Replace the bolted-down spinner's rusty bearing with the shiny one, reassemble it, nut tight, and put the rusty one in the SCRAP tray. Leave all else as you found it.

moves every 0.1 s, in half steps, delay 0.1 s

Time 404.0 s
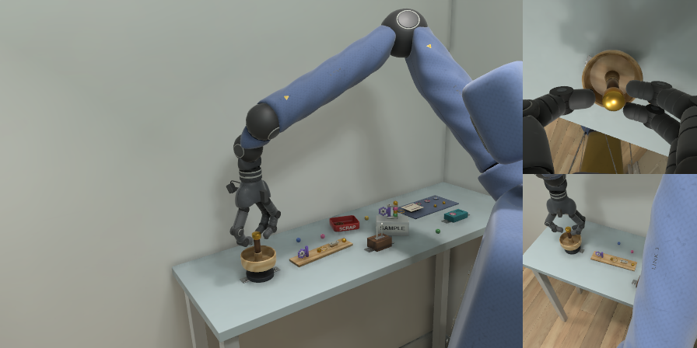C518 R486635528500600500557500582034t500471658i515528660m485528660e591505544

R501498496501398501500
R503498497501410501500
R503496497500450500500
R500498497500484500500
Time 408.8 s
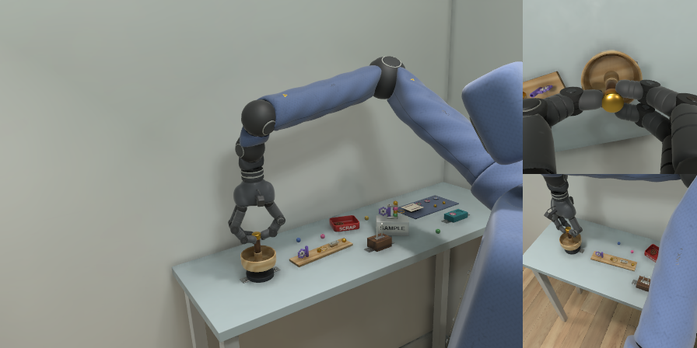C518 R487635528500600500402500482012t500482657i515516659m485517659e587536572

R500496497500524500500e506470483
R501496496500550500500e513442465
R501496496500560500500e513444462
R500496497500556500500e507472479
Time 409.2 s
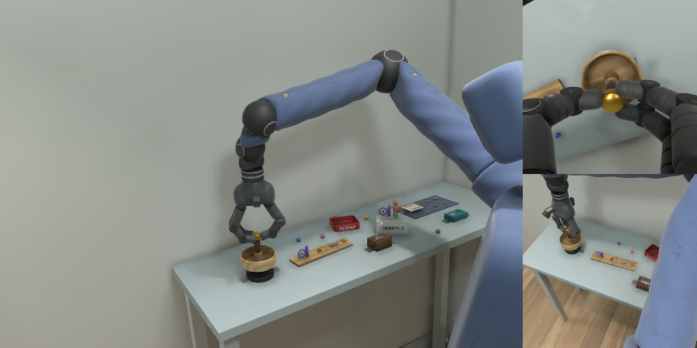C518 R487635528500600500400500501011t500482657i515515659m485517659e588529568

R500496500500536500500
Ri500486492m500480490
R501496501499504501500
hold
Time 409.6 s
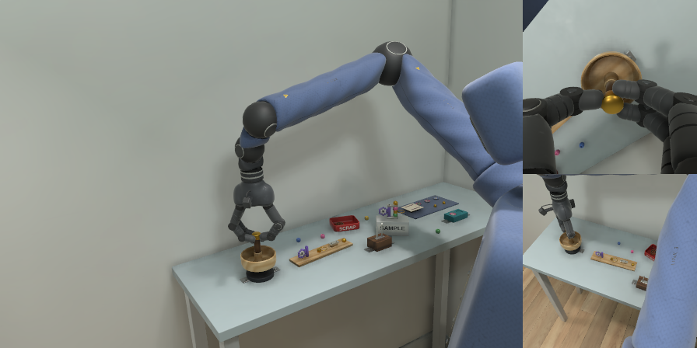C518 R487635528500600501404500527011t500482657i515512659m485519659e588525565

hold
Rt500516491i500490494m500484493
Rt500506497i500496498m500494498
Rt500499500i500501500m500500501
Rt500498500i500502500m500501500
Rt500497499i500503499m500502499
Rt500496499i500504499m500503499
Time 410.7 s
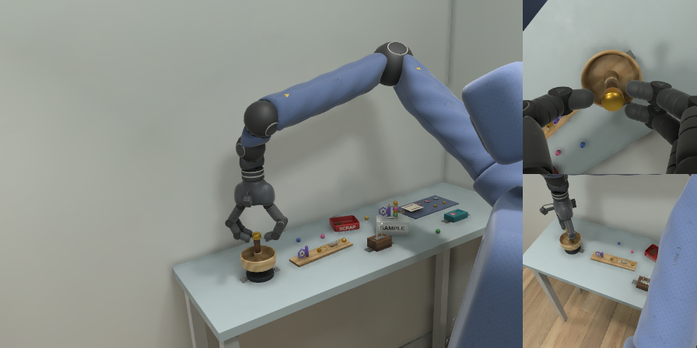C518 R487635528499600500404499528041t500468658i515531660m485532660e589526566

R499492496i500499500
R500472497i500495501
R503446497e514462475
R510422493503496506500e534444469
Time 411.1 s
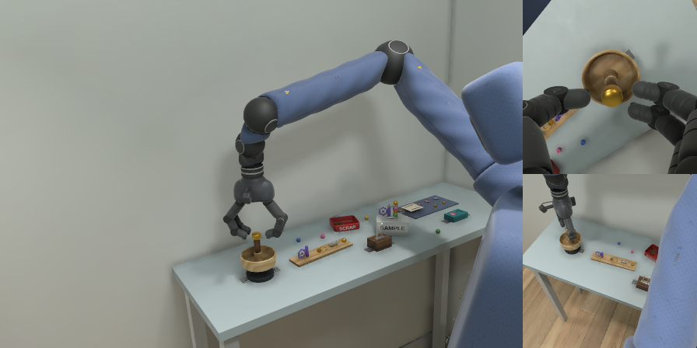C518 R487631528499600500404499528046t500465658i515534660m485534660e590525565

R516410487510492513500e553448479
R526424486512488521500e566464499
R530446485514484526500e576474512
R531458486515482527500
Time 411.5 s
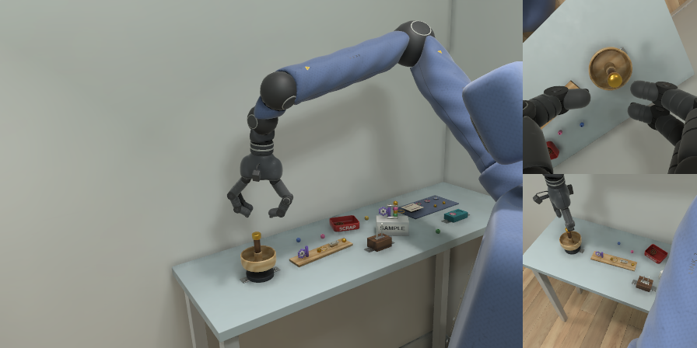C518 R491615526487599507403486521045t500465658i515533660m485534660e601513560

R533458485515482527500
R533458485515482527500
R533458485517482529500
R531462483515482527500e576494512
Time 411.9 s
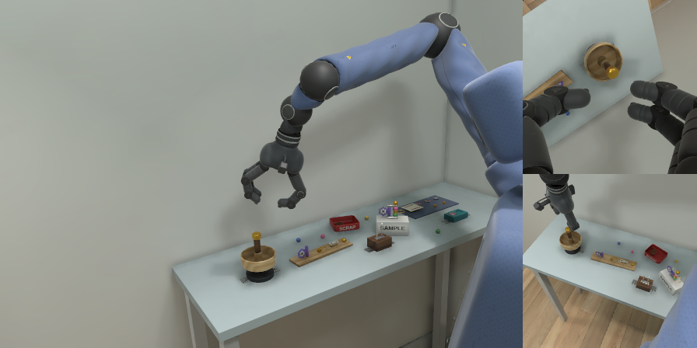C518 R497606524466593516407465504045t500466658i515533660m485534660e619509563

R530462485515484524500e572498511
R524468488512488521500e558504513
R517478492508490514500e544508513
R509488494504494507500
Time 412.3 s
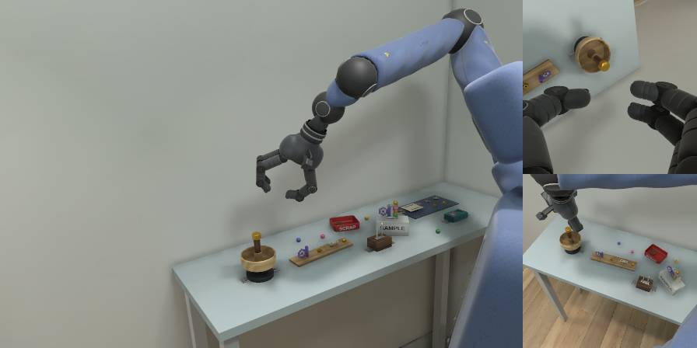C518 R503598522448583520415449489045t500466658i515533660m485533660e634508565

hold
hold
hold
hold
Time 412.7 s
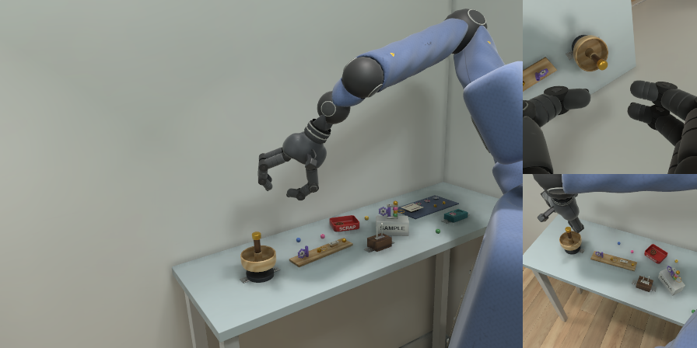C518 R503598522446582520416448487045t500466658i515533660m485533660e637508565

hold
hold
hold
hold
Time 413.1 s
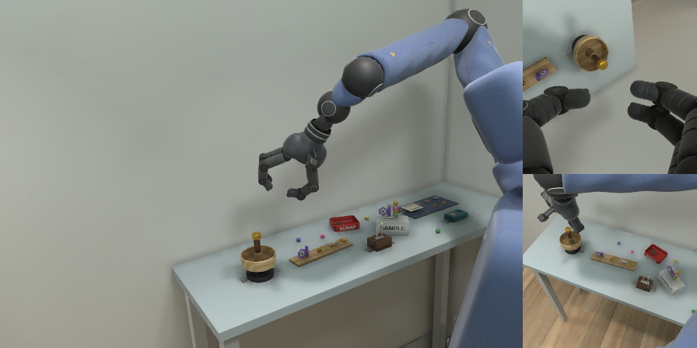C518 R503598522446582520416448488045t500466658i515533660m485533660e637508565

hold
hold
hold
hold
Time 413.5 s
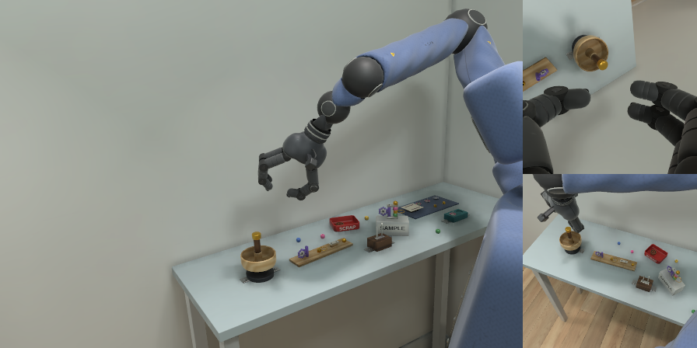C518 R503598522446582520416448488045t500466658i515533660m485533660e637508565

done
